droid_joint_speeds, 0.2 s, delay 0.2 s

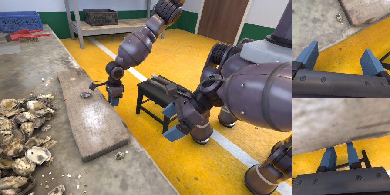R joints 44 34 -8 51 37 -44 1, 552 -452 19, 9 -2 -100, -7 -100 1, 26. L joints 84 27 -100 87 -12 -56 92, 526 -76 164, 52 -38 -77, -59 -81 -1, 94. Torso joints 24. Camera 814 186 517, -49 -67 -56, -83 56 6

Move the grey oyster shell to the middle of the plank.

[0.02, -0.01, 0.00, 0.01, -0.06, -0.02, 0.07, 0.79, 0.00, 0.00, 0.00, 0.00, 0.00, 0.00, 0.00, 0.00, 0.000]
